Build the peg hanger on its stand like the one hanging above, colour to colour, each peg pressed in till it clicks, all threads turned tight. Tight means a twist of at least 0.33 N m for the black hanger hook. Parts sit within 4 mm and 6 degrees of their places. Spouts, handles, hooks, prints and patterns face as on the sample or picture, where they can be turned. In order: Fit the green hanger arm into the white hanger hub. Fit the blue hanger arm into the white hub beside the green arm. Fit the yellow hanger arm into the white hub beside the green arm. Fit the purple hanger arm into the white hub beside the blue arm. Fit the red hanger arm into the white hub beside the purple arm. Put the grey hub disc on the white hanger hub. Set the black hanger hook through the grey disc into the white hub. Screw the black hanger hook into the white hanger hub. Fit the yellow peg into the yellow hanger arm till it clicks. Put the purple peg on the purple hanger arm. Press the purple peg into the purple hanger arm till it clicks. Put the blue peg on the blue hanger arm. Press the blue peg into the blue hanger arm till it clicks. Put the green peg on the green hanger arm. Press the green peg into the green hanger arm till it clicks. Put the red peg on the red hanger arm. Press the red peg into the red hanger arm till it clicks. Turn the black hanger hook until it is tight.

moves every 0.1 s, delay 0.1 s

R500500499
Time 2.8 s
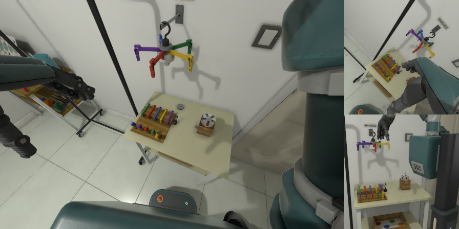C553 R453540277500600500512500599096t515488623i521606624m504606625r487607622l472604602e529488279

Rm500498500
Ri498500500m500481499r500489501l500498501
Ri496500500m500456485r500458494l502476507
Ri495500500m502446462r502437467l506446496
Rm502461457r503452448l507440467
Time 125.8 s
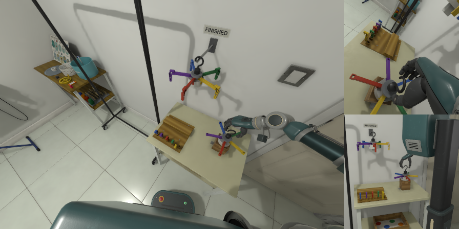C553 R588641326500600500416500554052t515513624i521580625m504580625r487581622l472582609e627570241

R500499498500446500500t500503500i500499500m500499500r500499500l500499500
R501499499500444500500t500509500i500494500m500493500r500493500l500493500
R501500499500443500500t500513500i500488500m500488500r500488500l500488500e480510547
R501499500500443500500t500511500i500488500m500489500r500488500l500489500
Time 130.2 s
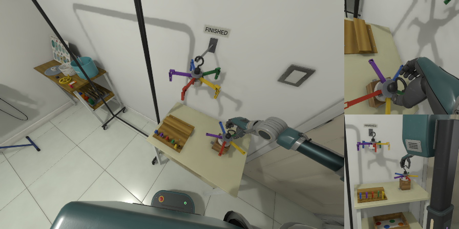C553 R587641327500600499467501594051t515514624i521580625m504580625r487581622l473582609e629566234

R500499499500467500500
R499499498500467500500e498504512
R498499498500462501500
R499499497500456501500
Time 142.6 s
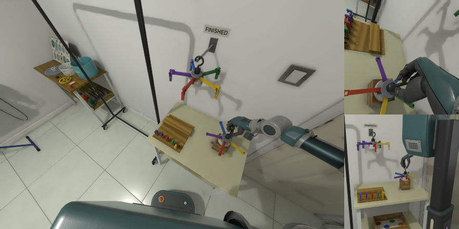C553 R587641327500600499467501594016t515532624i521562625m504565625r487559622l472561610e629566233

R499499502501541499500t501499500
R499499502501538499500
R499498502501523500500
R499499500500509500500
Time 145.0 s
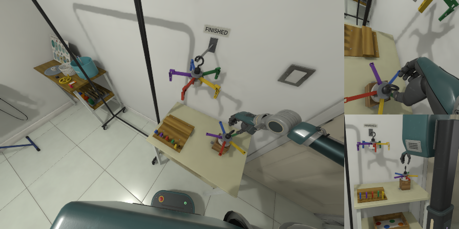C553 R587629327500600500466500594036t515521625i521572625m504572625r487573621l473576609e629563231

hold
hold
hold
Rt500498500i499502501m500499499
Rt500491501i498511502m500488493r501493498l500498500
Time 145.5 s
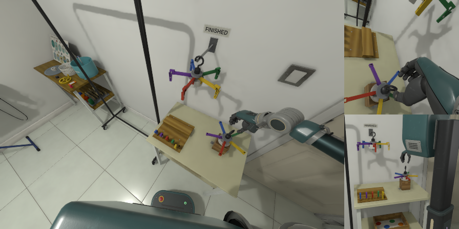C553 R587628327500600500466500594037t515521625i521573625m504572625r487573621l473576609e629563231

Rt500479501i496522501m501478478r502475484l502484496
Rt500473499i495527498m502475461r502467463l506468480
Rt501477497i496521496m502486463r502478454l506467459
Ri498510497m501497478r501493465l504483461
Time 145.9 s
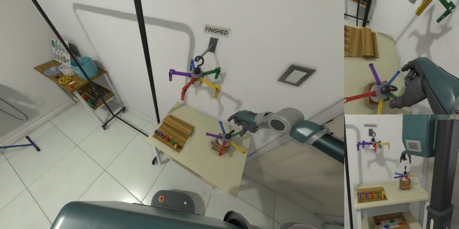C553 R587628327500600500466500594065t515493625i516602625m506544586r489539583l479542586e629563231

Rm500498492r500500486
Rm500499495r500499497
Rr500500498
Rt500506502i500494502r500501497l500501496
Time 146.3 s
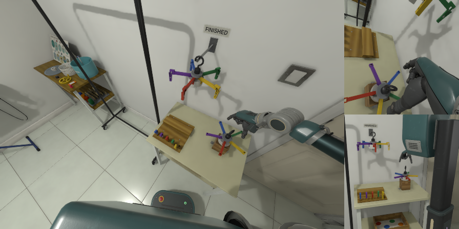C553 R587628327500600500466500594071t515488623i515605624m506544575r490539568l479538563e629563231

R493498499t500512502i500487502
R486497499500499499500t500515501i500483501
R471504499502495496500i500488500
R458514498503492494500t500508499i500490500
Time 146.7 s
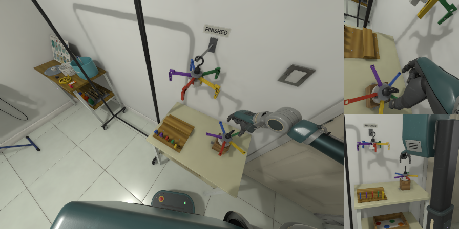C553 R582628327502600501464500593048t515503625i515588625m506544575r490540566l478539560e629565233

R450524497504489492500t500510500i500488500
R450527497505489492500t500513500i500488500
R451529495506488491500t500511500i500488500e489527523
R452528494507487491500t500509500i500489500
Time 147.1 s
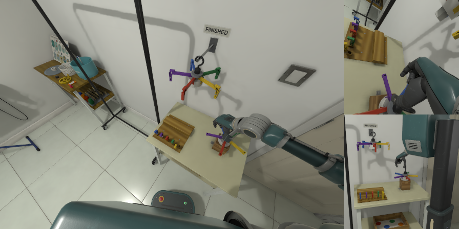C553 R563639326512599508450499587027t515516625i515574626m506544575r490540566l478539560e625576242

R451527494508486491500t500509500i500495500
R451528493508486491500t500509500i500495500
R452527492509486491500t500502499i500494499m500500499
R452526491509486492500t499500500i500498500m500500499
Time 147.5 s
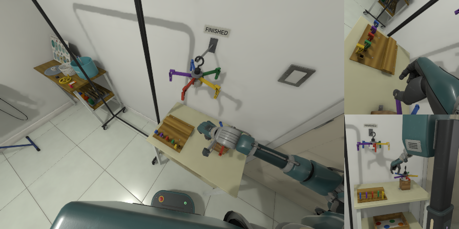C553 R545650324522595522434497575014t515526624i515565625m506544574r490540566l478539560e618590250

R452525491510486492500t500501500i500498500
R451525490510485493500t501509498i501493498m500500499r500500499l501500499
R452525490510486493500t500503500i499501500m500500501r500501500l501500500
R452526491510486494500e472530507
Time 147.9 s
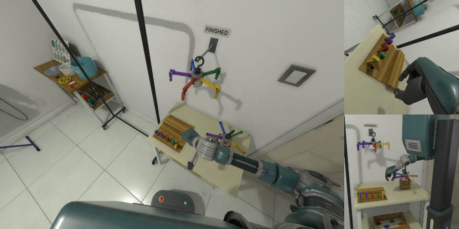C553 R526660321525588539420496560007t516530623i516561624m506543573r490540565l479539559e607605253

R455527491510488495500r500500501e472527506
R459527492509489496500i500501500e473524503
R470523494506492497500
R483518496
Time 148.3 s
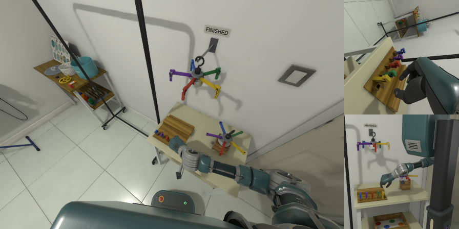C553 R510671319524581553412495547012t515528624i515565625m506544575r490540566l479539560e596615255

R494510498502498500500
R498504499501499500500
hold
hold
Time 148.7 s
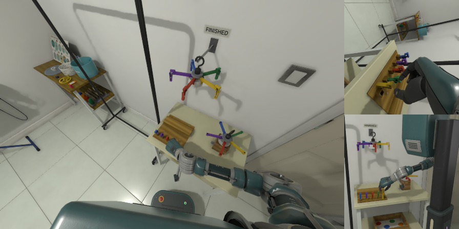C553 R509673319523581555411495545012t515528624i515565625m506544575r490540566l479539560e595616255

hold
R499505499
R499511498
R500513498
R500509499t500503500i500498500
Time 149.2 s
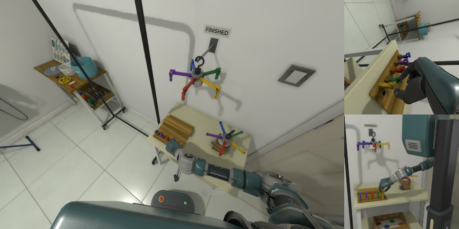C553 R509677319523581555411495545012t515528624i515565625m506544575r490540566l479539560e594617254

R499505499t500506500i500496500
R499503499i500496500
Rt500505500i500495500
Rt500504500i501495500
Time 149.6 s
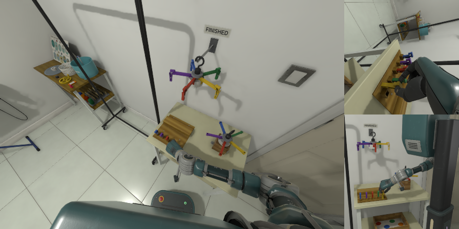C553 R509678319523581555411495545003t515534624i516560625m506544575r490540566l479539560e594618253

Rt500504500i501495500
Rt500502499i500498499
Rt501506498i501495498m500500498r500500499l500500499
Rt501510496i501491496m500500497r500500497l500500497
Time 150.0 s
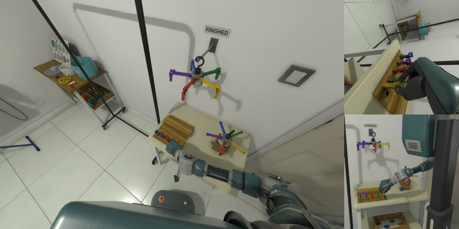C553 R509678319523581555411495545001t515535624i516558625m506544574r490540566l479539559e594618253

Rt501511496i502489496m500500497
R499494500m500500497r500500497l501500497
R499483500m500500497r500500497
R500477499501501500500m500500497r500500497l501501498
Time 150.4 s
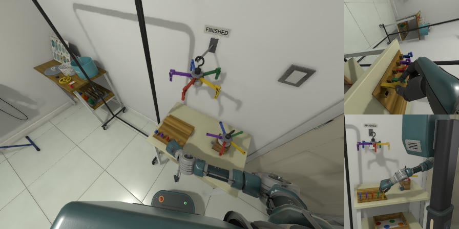C553 R509676319523581555411495545000t515536624i516557625m506544570r490540562l479539556e594617254

R502480498500503500500m500500497r500500497l500500498
R506485496500508500500
R512485494500514500500m500500497r500501497l500500498
R518485490500519500500e501504487
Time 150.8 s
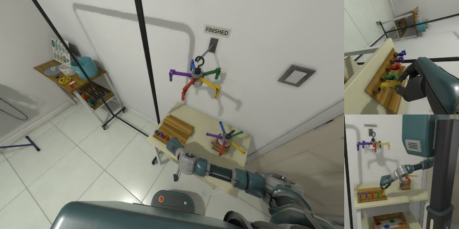C553 R512669317528581552416494554000t515536624i516557625m506544567r490540559l479540553e595617251

R522486488500520499500m500500497l500501498
R525488487500520499500
R527489486500520500500m500501498r500501499l500501499
R528490485500520500500
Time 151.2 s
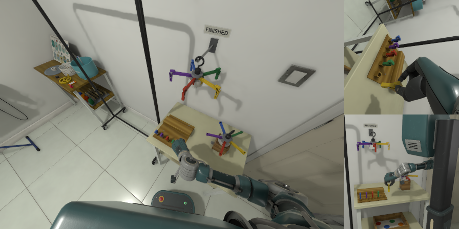C553 R523663312541581542434494575000t515536624i516557625m506544564r490541557l478541552e597618245

R528491485500520499500
R529492486500520499500m500500499r499501499l500501499e503501487
R530492487500520499500e505499489
R531492487500520499500
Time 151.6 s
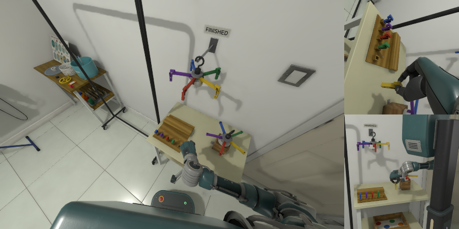C553 R535660306551581529458494590000t515536624i516557625m506545563r490542556l478542551e598618239

R531492487500520500500
R532493488500520500500
R533493489500520499500
R533494491500520499500
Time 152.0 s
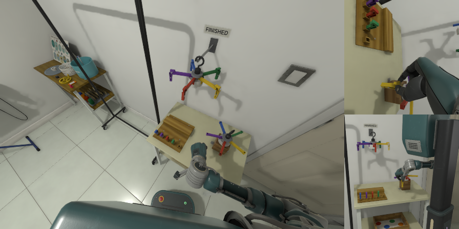C553 R549657301556581514484494599000t515536624i516557625m506545562r490542556l478542551e600617234

R534494492500520499500e508493493
R536494493500520500500e510491494
R537493494500520500500e510491494
R537494495499520499500e509492494
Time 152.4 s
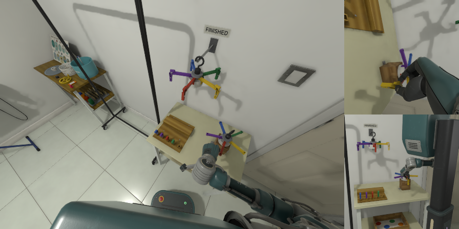C553 R564655298557582498512494599000t515536624i516557625m506545562r490542556l478542551e604614231

R537494497499520499500e509491495
R539494499500520499500e510490496
R540495501501520500500e510490497
R540496502500520500500
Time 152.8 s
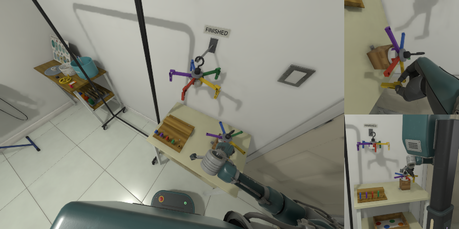C553 R580653297554582481539495592000t515536624i516557625m506545562r490542556l478542551e607611230

R540496504500520500500
R541497507500520499500
R541498510500520499500
R538500511500519499500
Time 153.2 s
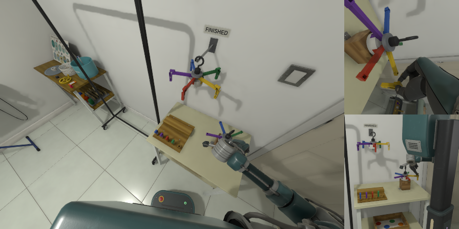C553 R596652299547582467563495577000t515536624i516557625m506545562r490542556l478542551e609609230

R533503512501518500500
R525505511501514500500t502510497r500501500
R514507508500509499500
R505505504500504499500
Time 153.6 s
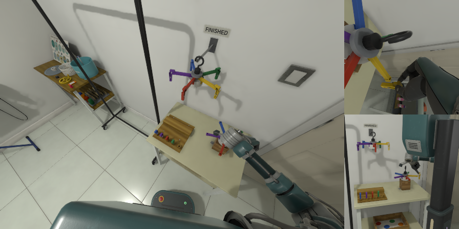C553 R607654303539582458578495563000t516536624i516557625m506545562r490543556l478542551e607610234

R500503501
R499501500
hold
hold
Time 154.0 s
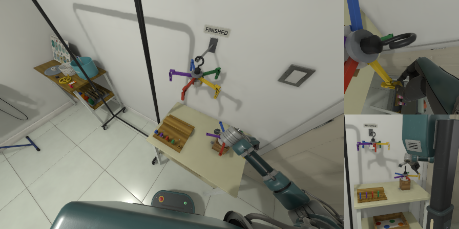C553 R607655304539582458578495562000t516536624i516557625m506545562r490543556l478542551e607611234

hold
R498500500500499499500
R497501502499498498500
R497502503498498497500
R498502503
R498503501
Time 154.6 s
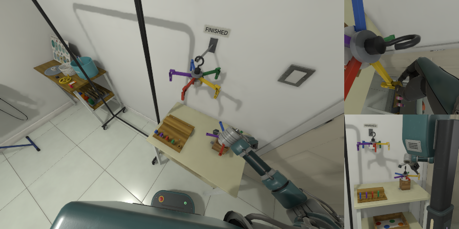C553 R606656305542580457577494564000t516536624i516557625m506545562r490543556l478542551e606612236

R499502499
R499503498
R499503499
R499505499e502498500
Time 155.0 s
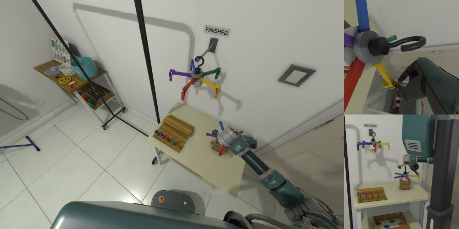C553 R607657305542580457577494564000t516536624i516557625m506545562r490543556l478542551e605612236

R499505499
R499504499
hold
hold
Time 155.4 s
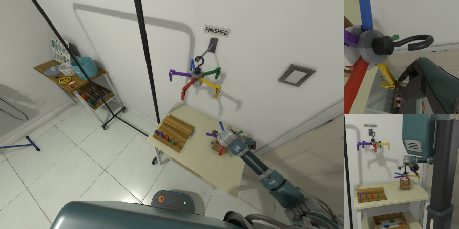C553 R606659305542580457577494564000t516536624i516557625m506545562r490543556l478542551e605612236

hold
R499499499500499500500t502518494i503483493m500500501r500500501l501499501
R499500499500496501500t504530486i506471485m500500502
R498501499499495501500t505538479i507463477m500500501
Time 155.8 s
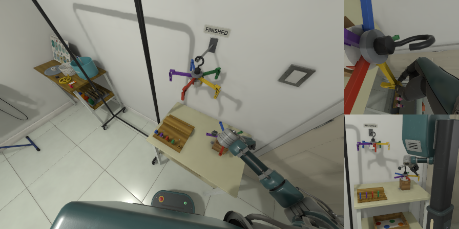C553 R606659305542580458575494565000t516537624i517557625m507545563r490543557l478541551e606612235

R499503498
R499505498500499500500m500500499r500500499
R500506499i508463477l500501500
R499506499
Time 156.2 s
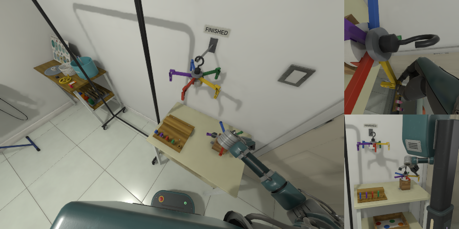C553 R607661305543580459574495567000t515538623i516557625m507545563r490543556l478541551e606611235

R498507499
R498509499
R499511499
R499512498
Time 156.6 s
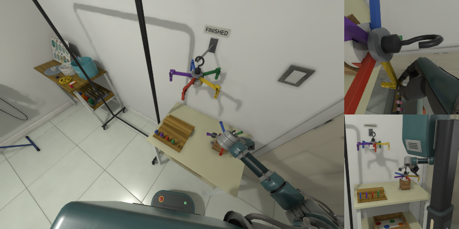C553 R607662306544580459574494567000t513538623i516557625m507545563r490543556l478542551e606612236

R500500500500500500500t507537479
R499500499499500501500
hold
hold
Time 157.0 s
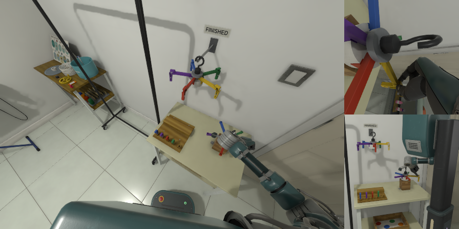C553 R607661305543580459574494567000t514538623i516557625m507545563r490543556l478542551e606612235

hold
hold
R498497499
R497493499
